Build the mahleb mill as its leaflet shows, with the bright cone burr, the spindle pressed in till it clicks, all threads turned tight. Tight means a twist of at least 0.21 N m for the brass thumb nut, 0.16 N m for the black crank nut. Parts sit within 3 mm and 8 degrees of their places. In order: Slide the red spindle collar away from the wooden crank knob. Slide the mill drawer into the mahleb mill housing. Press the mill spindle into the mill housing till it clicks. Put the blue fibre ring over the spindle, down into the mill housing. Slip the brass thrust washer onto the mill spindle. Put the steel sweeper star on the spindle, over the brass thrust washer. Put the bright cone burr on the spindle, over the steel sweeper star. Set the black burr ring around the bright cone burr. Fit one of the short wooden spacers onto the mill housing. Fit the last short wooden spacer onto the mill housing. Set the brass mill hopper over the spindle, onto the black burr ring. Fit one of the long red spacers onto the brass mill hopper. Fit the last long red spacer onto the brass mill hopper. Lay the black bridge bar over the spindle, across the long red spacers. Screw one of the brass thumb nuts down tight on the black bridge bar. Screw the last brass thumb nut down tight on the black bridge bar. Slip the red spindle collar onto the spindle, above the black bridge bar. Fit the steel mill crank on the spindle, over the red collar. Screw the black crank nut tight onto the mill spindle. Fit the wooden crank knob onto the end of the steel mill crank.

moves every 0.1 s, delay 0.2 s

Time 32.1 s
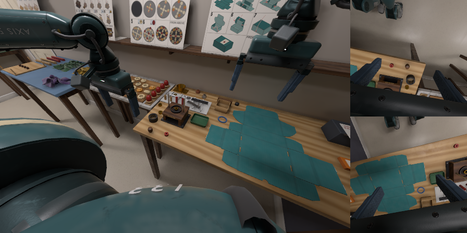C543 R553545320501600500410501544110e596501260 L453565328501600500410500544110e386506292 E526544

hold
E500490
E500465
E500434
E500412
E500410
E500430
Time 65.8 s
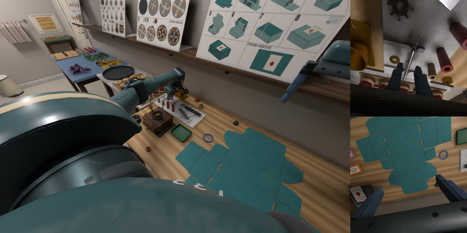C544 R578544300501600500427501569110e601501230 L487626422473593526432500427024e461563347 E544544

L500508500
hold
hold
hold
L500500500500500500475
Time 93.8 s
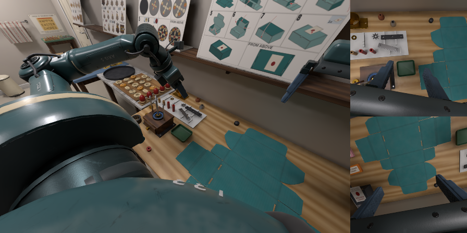C544 R578544300501600500427500569110e600501231 L504565354544586525549500413062e406537331 E544544

B502519517
B502522520
B503526523
B503528525
B503531527
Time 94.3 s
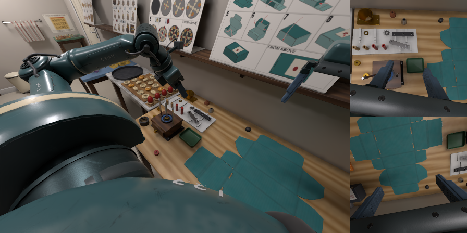C544 R578544300501600500427500569110e599501232 L504565354544586525549500413062e405537331 E544544

B503533529
B503535531
B503536532
B503537533
B504539535
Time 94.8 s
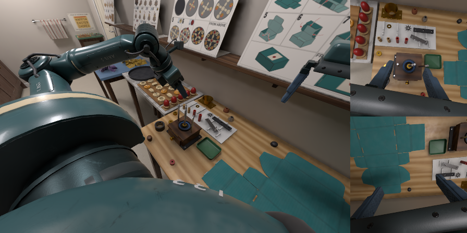C544 R578544300501600500427501569110e599501232 L504565354544586525549500413062e405537331 E544544

B504539535
B503540535
B503540535
B503539535
B504538534
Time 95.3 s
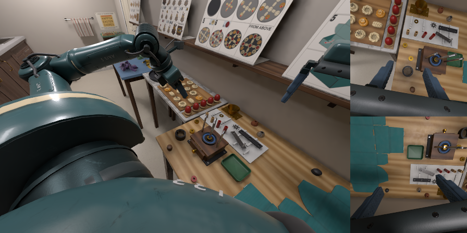C544 R578544300501600500427501569110e599501233 L504565354544586524549500413062e404537331 E544544

B504537533
B503536532
B503534531
B503532529
B503530526
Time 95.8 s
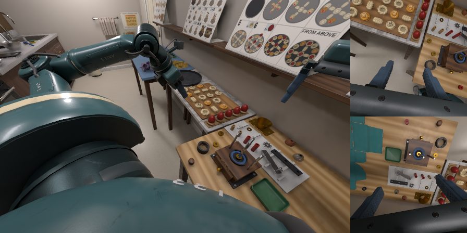C544 R578544300501600500427501569110e599501232 L504565354544586524549500413062e405537330 E544544

B502527524
B502524522
L500499499 B502521519
B502518516
B502515513
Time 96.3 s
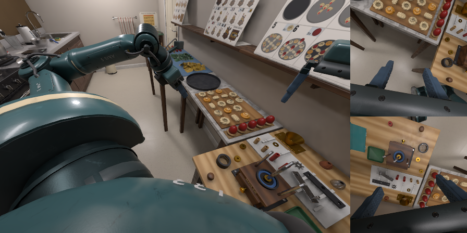C544 R578544300501600500427501569110e600501231 L504565354544586524549500413062e406537330 E544544

B502511510
B501507506
B500504503
hold
hold
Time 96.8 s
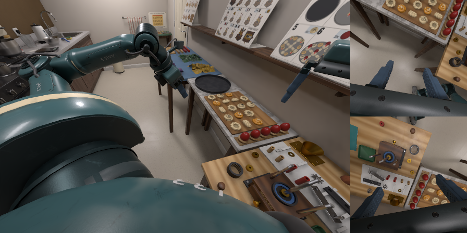C544 R578544300501600500427501569110e601501230 L504565354544586524549500413062e407537330 E544544

hold
E497500
E481500
E454501
E420502
